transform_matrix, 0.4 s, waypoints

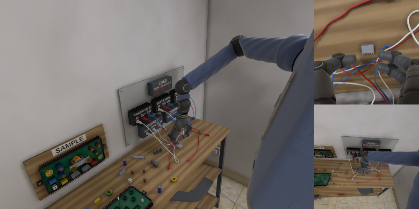R 660 -304 57, 12 -3 -99, 26 97 1, 44, tips 0 -34 159, 15 32 160, -15 33 160. Base. Camera 113 538 750, 60 -70 -40, -77 -63 -6
matrix: -0.957 0.261 0.123 0.660 0.260 0.965 -0.027 -0.304 -0.126 0.006 -0.992 0.057; gripper: 0.044; thumb: 0.000 -0.034 0.159; index: 0.015 0.032 0.160; middle: -0.015 0.033 0.160
base: 0.000 0.000 0.000

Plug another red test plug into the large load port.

matrix: -0.957 0.262 0.125 0.666 0.262 0.965 -0.022 -0.305 -0.127 0.012 -0.992 0.039; index: 0.015 0.033 0.160
base: 0.000 0.000 0.001
